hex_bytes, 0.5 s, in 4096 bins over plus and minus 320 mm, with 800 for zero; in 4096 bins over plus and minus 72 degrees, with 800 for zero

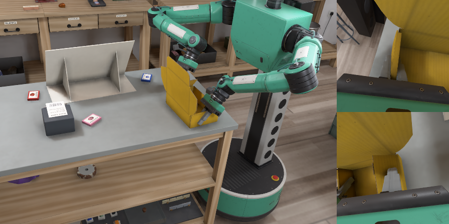R 106 849 1538, -39 83 -40, -45 21 87, 0. L 206 936 1340, -55 78 -29, -46 0 89, 9. Base. Camera 1823, 4 56 83, 100 -7 0

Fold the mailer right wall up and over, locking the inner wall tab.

7D47BD85E74D8907816BB800800800800800800FFF800800800
